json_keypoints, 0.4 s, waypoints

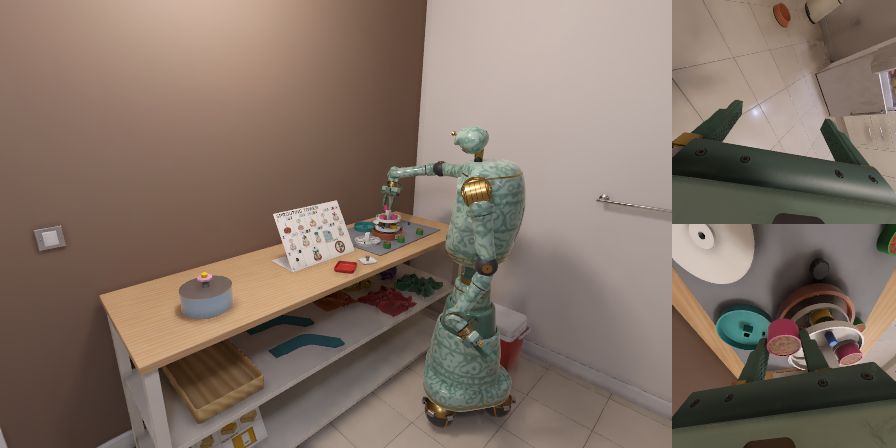R 535 -436 1026, 11 32 -94, -94 35 1, 42. L -77 326 589, -75 26 -60, -18 80 57, 110. Base. Camera 128 1799 1621, 31 -90 -30, -95 -32 0
{"right": {"points": [521.0, -474.3, 1139.0, 564.0, -447.2, 1025.9, 505.5, -425.2, 1026.2]}, "left": {"points": [13.8, 294.0, 660.7, -88.3, 377.6, 625.7, -65.4, 273.4, 551.4]}, "base": [0.0, 0.0, 0.000]}

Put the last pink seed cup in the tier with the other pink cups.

{"right": {"points": [554.5, -411.3, 1151.8, 577.6, -367.5, 1038.7, 519.6, -375.3, 1039.0]}, "left": {"points": [13.0, 294.5, 661.7, -88.8, 377.8, 625.2, -65.2, 273.1, 551.9]}}
